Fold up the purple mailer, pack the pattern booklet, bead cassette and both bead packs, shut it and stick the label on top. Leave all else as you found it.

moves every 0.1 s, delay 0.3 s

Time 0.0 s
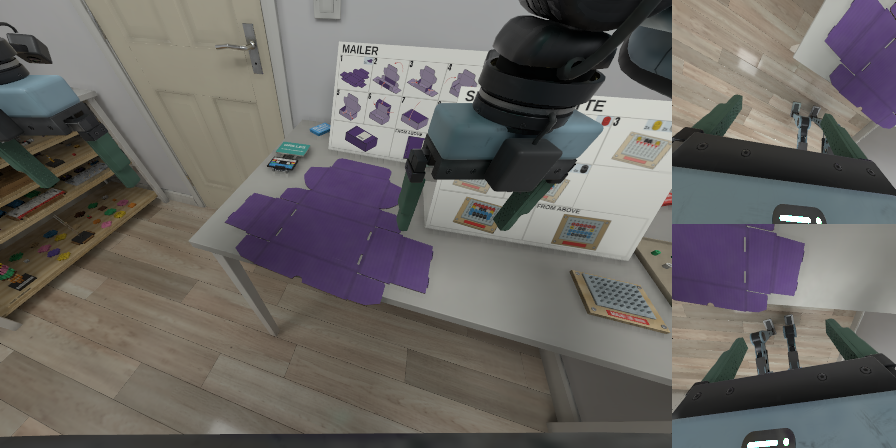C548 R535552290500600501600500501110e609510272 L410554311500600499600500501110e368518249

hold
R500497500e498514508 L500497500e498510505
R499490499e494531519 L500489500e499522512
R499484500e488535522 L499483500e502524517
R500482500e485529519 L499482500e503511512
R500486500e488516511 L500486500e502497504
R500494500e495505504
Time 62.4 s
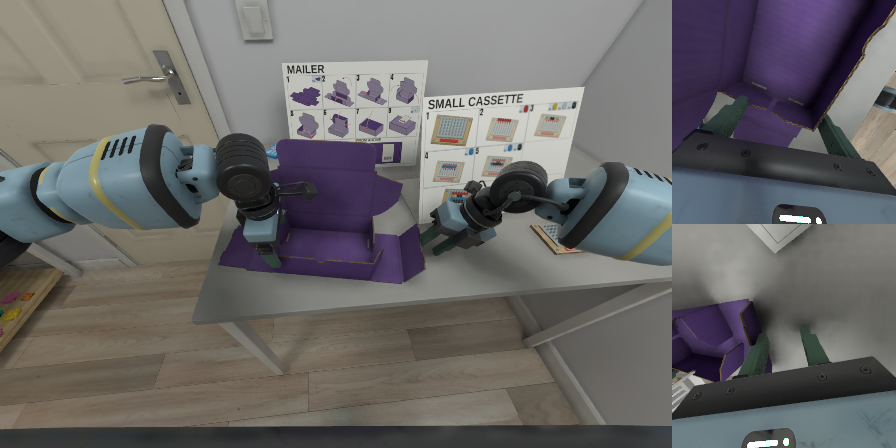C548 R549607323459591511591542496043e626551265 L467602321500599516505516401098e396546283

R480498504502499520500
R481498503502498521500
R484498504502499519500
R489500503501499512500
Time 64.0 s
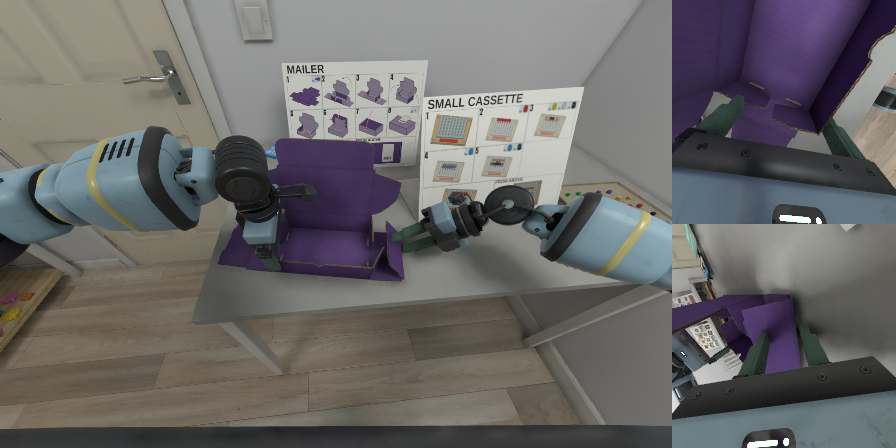C548 R534606325424564510565576501043e626561263 L467602320500599516505516401106e395546283

R495492502503500503500
R493487502504500502500
R492486502504500502500
R494491502
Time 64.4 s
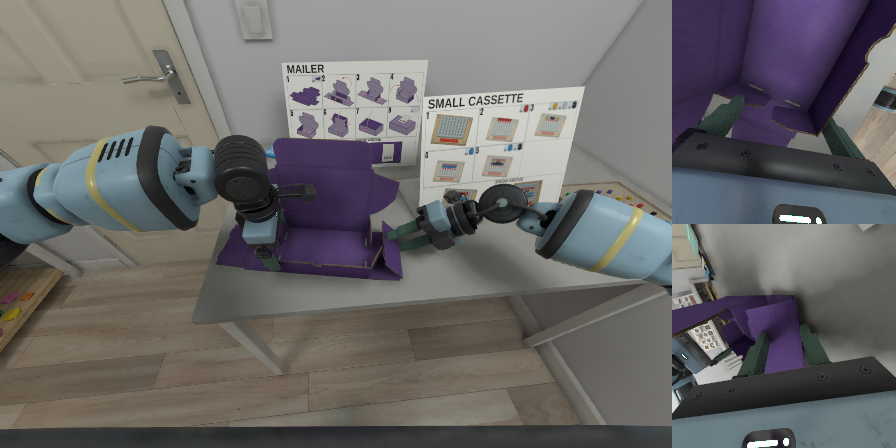C548 R533605326423563511564577501044e626561263 L467602320500599516505516401106e395546282

R497497501501499501500
hold
hold
L499509497496500500504
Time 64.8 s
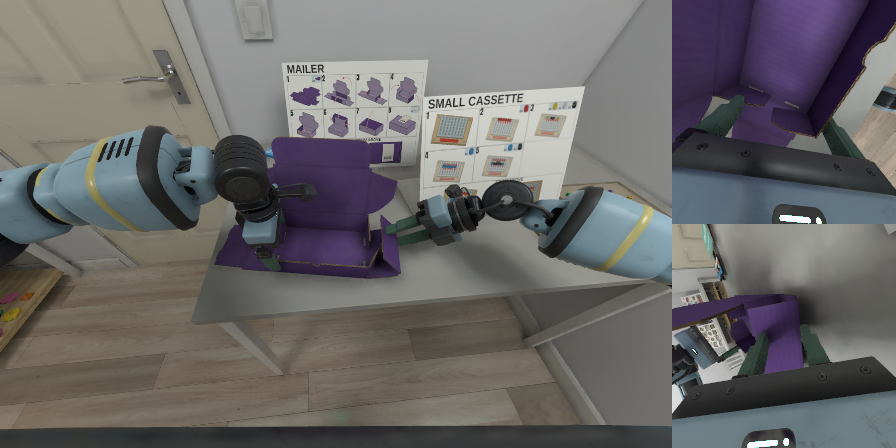C548 R531601326422562514563578504044e626560263 L467602320500599516505516401106e395546282

L499509496
hold
R498500501500500499500 L499508497
R496498501500500495500
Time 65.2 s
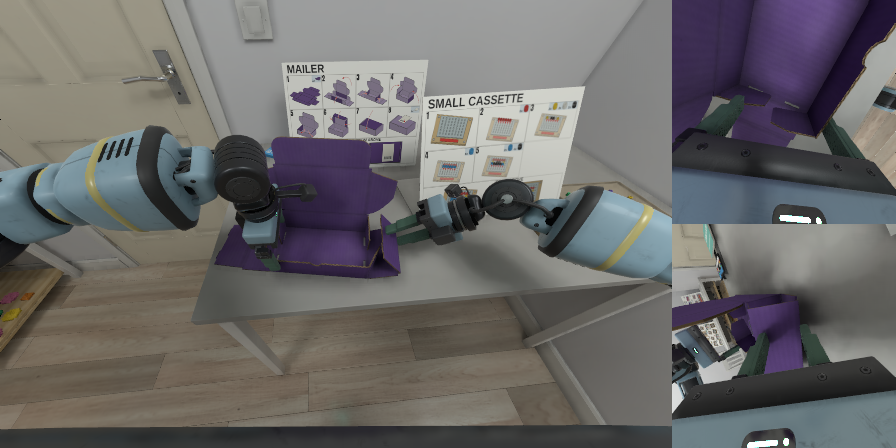C548 R531600326422561513562578505044e626560263 L467602320500599516505516401110e395546282

R494496501500500491500
R492495501500500489500
R492496501499500490500
R494498501499500494500
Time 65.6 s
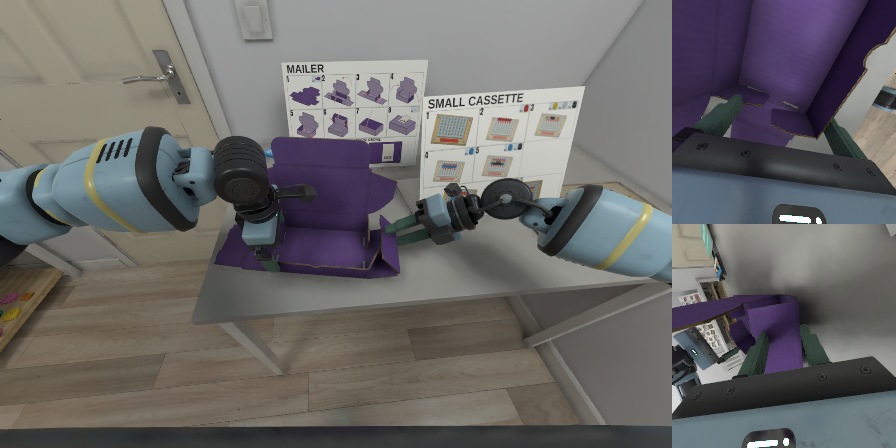C548 R531600326424564513565576505044e625559263 L467602319500599516505516401110e395546282

hold
hold
R499500500500501497500
R500499500500503494500
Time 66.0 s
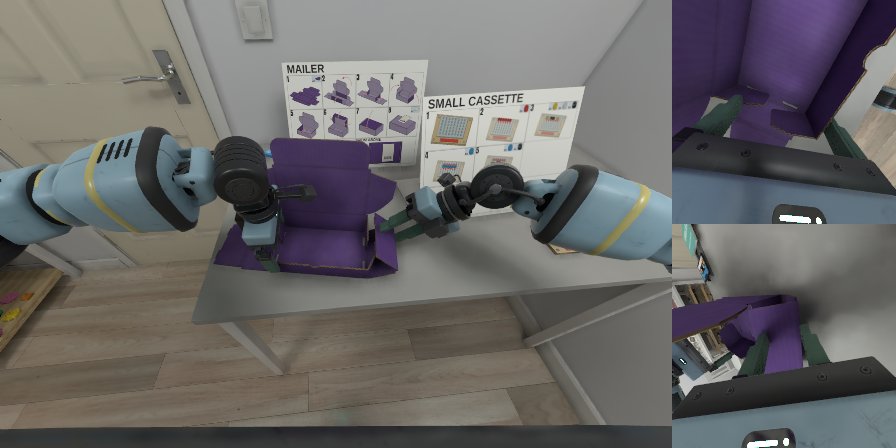C548 R529599327434574513575566504044e622554268 L467602319500599516505516401110e395546282

R501499500500502495500
R502501500500501498504
R502502501500500500500
R502502501500500501505
